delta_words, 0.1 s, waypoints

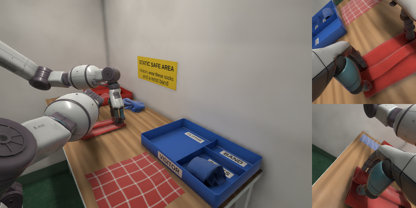R -387 437 793, -14 97 19, -57 -24 79, 50, tips 21 22 153, 30 93 155, 6 92 155. L -236 436 901, -14 97 20, -57 -25 78, 49, tips 21 -23 153, 30 -91 155, 6 -94 154. Base. Camera 477, 0 36 93, 100 -1 0

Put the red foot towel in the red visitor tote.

R left 1 up 1 away 2 tipnear 2 tipright 2 open 2t500499500i500502500m500501500 L left 1 away 2 tipnear 2 tipright 2 open 3t500501500i501497500m500499500 B499500500
